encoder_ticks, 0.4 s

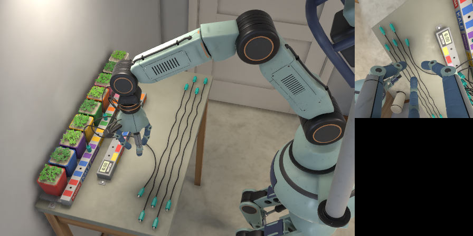R joints -15 25 83 7 66 70, 497 167 1012, -9 13 -99, 52 -84 -16, 37, tips 0 -26 147, 23 13 147, -23 13 146. Torso joints 250. Base. Camera 214 810 1909, 16 -65 -74, -97 -23 0
1882,2335,2989,2125,2803,2840,37,0,-26,147,23,13,147,-23,13,146,250,0,0,2048

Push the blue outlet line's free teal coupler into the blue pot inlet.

1867,2313,3123,2212,2645,3061,37,0,-26,147,23,13,147,-23,13,147,250,0,0,2048
